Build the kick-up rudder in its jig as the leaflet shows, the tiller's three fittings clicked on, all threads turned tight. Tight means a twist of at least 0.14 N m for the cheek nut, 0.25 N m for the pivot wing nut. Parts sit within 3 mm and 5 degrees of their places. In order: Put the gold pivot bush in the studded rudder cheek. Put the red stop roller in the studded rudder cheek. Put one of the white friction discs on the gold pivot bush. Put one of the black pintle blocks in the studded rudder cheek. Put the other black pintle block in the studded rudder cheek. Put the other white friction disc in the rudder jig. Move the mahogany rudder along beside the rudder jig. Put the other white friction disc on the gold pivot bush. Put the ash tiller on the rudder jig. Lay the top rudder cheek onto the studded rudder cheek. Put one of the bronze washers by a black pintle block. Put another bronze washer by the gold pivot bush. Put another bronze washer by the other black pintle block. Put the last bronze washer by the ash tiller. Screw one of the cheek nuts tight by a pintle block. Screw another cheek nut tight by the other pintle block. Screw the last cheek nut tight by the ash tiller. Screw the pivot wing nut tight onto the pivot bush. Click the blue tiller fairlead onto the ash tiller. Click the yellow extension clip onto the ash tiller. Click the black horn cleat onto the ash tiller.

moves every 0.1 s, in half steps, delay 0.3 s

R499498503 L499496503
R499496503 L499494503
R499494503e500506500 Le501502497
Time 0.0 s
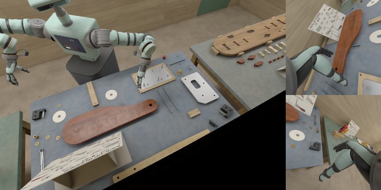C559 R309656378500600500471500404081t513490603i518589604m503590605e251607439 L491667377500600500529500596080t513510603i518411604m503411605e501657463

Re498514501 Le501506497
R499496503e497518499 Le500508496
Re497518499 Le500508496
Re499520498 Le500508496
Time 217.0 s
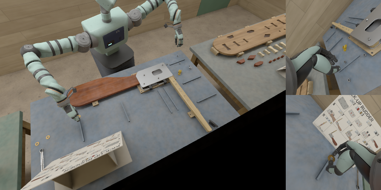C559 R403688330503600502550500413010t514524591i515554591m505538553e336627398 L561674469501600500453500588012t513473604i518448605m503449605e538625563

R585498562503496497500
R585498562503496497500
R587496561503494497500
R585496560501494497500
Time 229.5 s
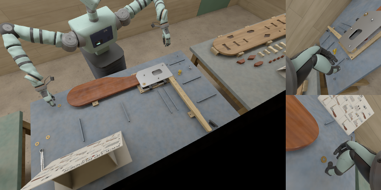C559 R340701358500600500542500409017t514519591i514560591m505537562e301613429 L538674471500600500453500588012t513473604i518448605m503449605e515625565

R500528500
R499522503
R499518503
R498516501
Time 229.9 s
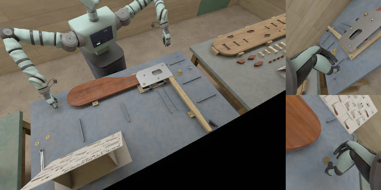C559 R342708356499600500542500409017t514519591i514560591m505537562e301618424 L538674471500600500453500588012t513473604i518448605m503449605e515625565

R500510500
R499504503
Ri500500501
hold
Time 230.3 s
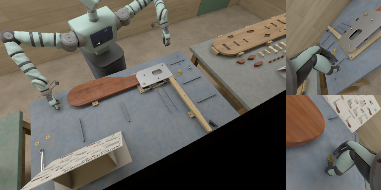C559 R342712356499600500541500409016t514519590i514560591m505537562e300620422 L538674471501600500453501588012t513473604i518448605m503449605e515625565

hold
Rt501505500i500496501
hold
R498502501
Ri500496501
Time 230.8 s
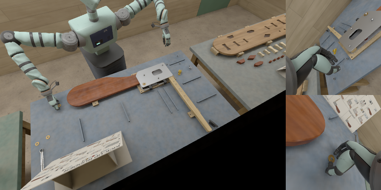C559 R342713356499600499541500409016t514520590i514560591m505537562e300620422 L538674471500600500453500588012t513473604i518448605m503449605e515625564

Ri500496501
hold
Rt500498500i500500501
Rt500501499i500498499m500500499
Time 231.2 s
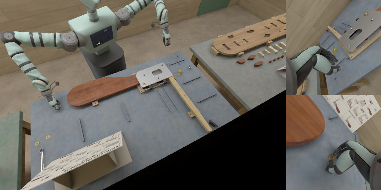C559 R342713356500600499541500409009t514524590i515555591m505537562e300620422 L538674471500600500453500588012t513473604i518448605m503449605e515625565

Rm500500497
Rt500503500i500497500
Rm500500497
Rt500502500m500500497
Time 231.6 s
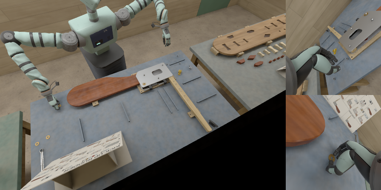C559 R342713356499600500541500409009t514524589i515555590m505537560e300620422 L538674471500600500453500588012t513473604i518448605m503449605e515625565

R499498503i500496500
R499494503
R496490502
R498484501t501504499i501496499
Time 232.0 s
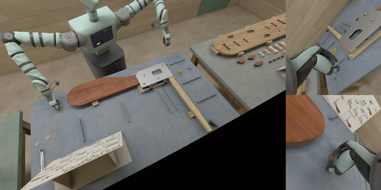C559 R342712356499600500541500409009t514524590i515555591m505537557e300620422 L538674471500600500453500588012t513473604i518448605m503449605e515625565

R499478503t501505498i501495498m500500499
R499476503
R501468502t500507497i501494497m500500498e501486513
R500454500
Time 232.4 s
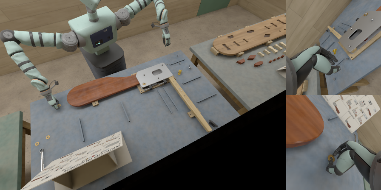C559 R342710356499600500541500409009t515524591i515554592m505537557e301618423 L538674471501600500453500588012t513473604i518448605m503449605e515625565

R504438505
R518424510501498497500m500501498
R541428517501496497500
R569446526501494497500e501492511
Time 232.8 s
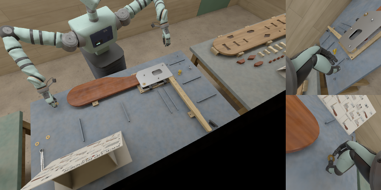C559 R342700356499600500541500409009t514524590i515554592m505537555e302613428 L538674471501600500453500588012t513473604i518448605m503448605e515625565

R587466533e500502491
R594484536501496497500
R595494536503494497500
R598498537503494497500
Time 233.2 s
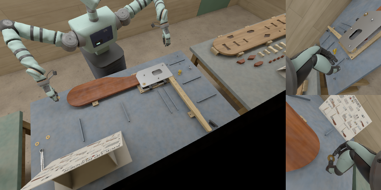C559 R356688362500600500544500410010t514524590i515554592m505538553e303609431 L538674471501600500453501588012t513473604i518448605m503449605e515625565

R587498533500496496500
R567498527
R551498521501498497500e516512458
R549496520501496497500e534486463
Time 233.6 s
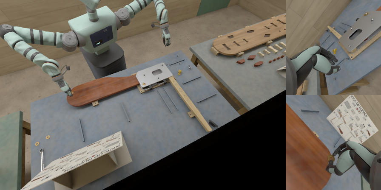C559 R377688369502600501547500412009t514524590i515554592m505538553e305613420 L538674471500600500453500588012t513473604i518448605m503449605e515625565

R559498524501496497500e548476456
R575500530501496497500e540520433
R585498532501494497500
R584496530502496495500e517690389
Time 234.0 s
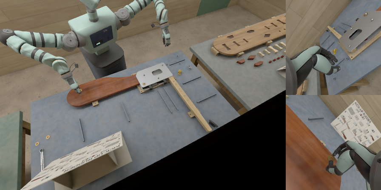C559 R390688374503600502549500413009t514524590i515554592m505538553e312611411 L538674471501600500453501588012t513473604i518448605m503449605e515625565

R584496530502496495500e559690394 Le500500500
R593498535
R600496540499494498500
R602494541499492498500
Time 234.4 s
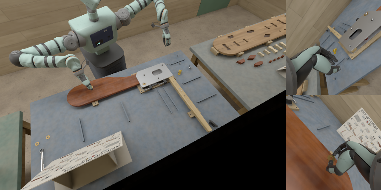C559 R408688381505600504551501414009t514524590i515554592m505538553e319644389 L538674471501600500453500588012t513473604i518448605m503449605e515625565

R598496541499494498500
R596496537499496498500
R594496536501494497500
R594498536502494495500e612524500
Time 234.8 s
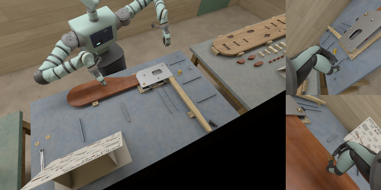C559 R434688390506600504555501417009t514524590i515554591m505538553e348658377 L538674471500600500453500588012t513473604i518448605m503449605e515625565

R595498536502496495500e607522508
R595498536501496497500e604516516
R594496536500494496500e598514521
R594496536502494495500e592514528
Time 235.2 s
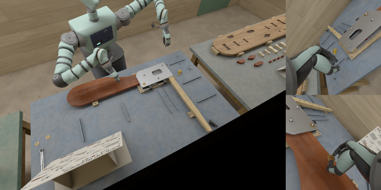C559 R453688398507600506558501418009t514524590i515554591m505538553e374661376 L538674471501600500453500588012t513473604i518448605m503449605e515625565

R595498534502496495500e588512535
R595502534502496495500e583512541
R587508533502496495500e575516543
R569520526500496496500e555522539
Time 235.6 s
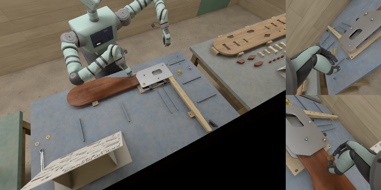C559 R475688406508599507561501421009t514524590i515554591m505538553e395662382 L538674471501600500453500588012t513473604i518448605m503449605e515625565

R549530515500496496500
R525532506
R504528500
R497516497
